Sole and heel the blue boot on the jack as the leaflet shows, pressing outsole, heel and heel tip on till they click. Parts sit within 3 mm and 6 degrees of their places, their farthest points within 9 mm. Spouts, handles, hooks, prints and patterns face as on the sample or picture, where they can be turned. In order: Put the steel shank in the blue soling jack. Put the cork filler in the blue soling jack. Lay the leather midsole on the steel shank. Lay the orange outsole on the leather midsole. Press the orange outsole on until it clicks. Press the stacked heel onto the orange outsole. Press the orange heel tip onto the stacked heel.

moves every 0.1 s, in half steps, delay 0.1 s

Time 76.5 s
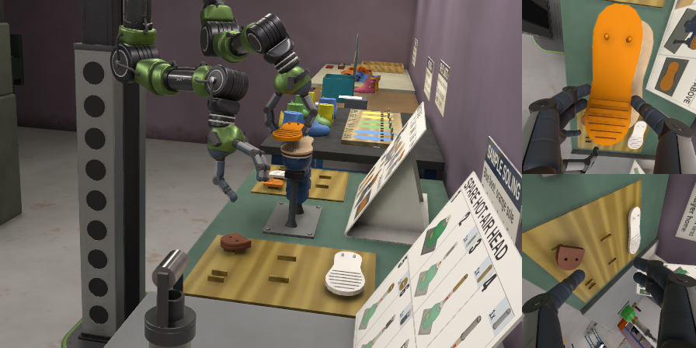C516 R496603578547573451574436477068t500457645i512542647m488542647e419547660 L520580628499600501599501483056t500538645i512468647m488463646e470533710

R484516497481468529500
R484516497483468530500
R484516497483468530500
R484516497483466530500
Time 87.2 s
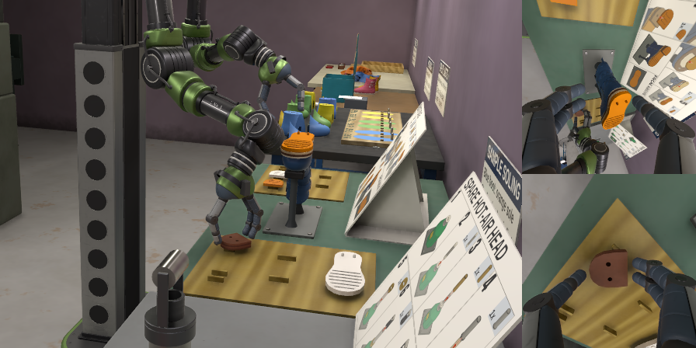C516 R490629572501600501580499561065t500459645i512541647m488541647e443547638 L518576670531586459591461488066t500542646i512459647m488459647e446548768

Rt500505500i500495500m500495500 L478574606480496471500
Rt500505500i500495500m500495500 L478584584480498471500
Rt500505500i500495500m500495500 L480586561483502475500
Rt500501500i500495500m500495500 L486572533488502484500
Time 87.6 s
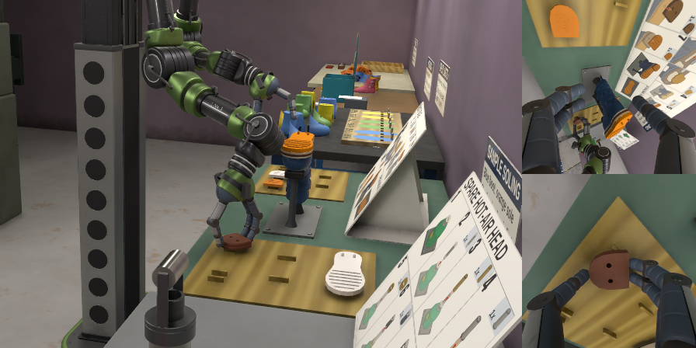C516 R490630572501600500579499561054t500464646i512535647m488535647e443547638 L515588687544575452585447495066t500542646i512459647m488459647e434542787

Rt500505499i500496499m500496499 L491552516493502490500
Rt500516496i500489498m500489498 L496528505
Rt500526492i500482496m500483496
Rt500527491i500480495m500480495
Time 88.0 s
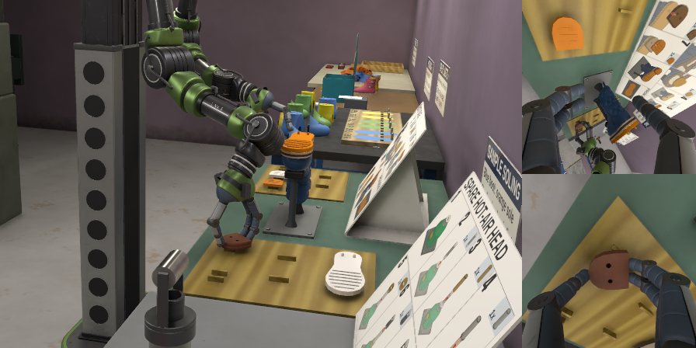C516 R490631572501600500579499561051t500466645i512534647m488534647e443547638 L514597690548571448581442496066t500542646i512459647m488459647e432541791

Rt500526492i500479495m500479495
hold
hold
R497488501 L497510507
R497478501 L493524516500498500500
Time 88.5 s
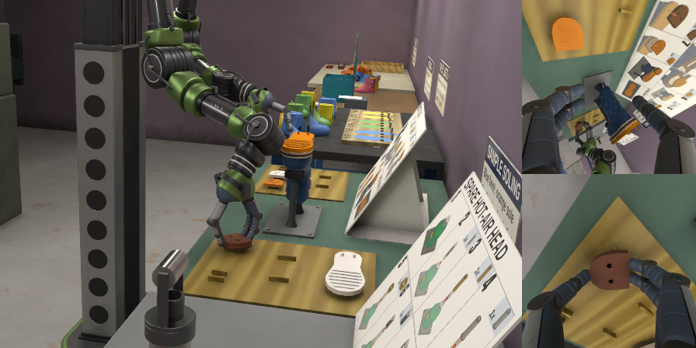C516 R490630572501600500579499561050t500467644i512534646m488534646e443547638 L514597690548571448581442496066t500542646i512459647m488459647e432541790

R499462502 L487550529502496501500
R499448502499504497500 L483570538503496503500
R502430505495512496500 L482586542505496504500
R503418508491522492500 L483590538
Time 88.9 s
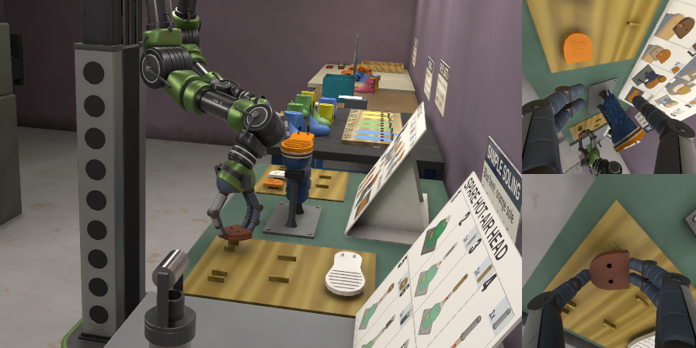C516 R490624572501600500580499560050t500467644i512534646m488534646e442547639 L512606694548572450582443497066t500542646i512459647m488459647e432541791

R506420511486530487500 L488576527504498502500
R509430510484536482500 L494556515
R509442510483538479500 L497530507
R509448510484538478500
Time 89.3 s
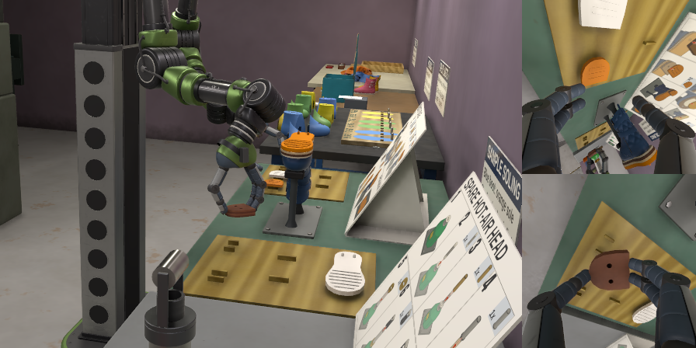C516 R492612574508599491589497545050t500467644i512534646m488534646e438548643 L511618698548573451583444497066t500542646i512459647m488459647e433541790

R508452512484538476500
R509452515487538475500
R511454516488536473500
R512454516489536471500
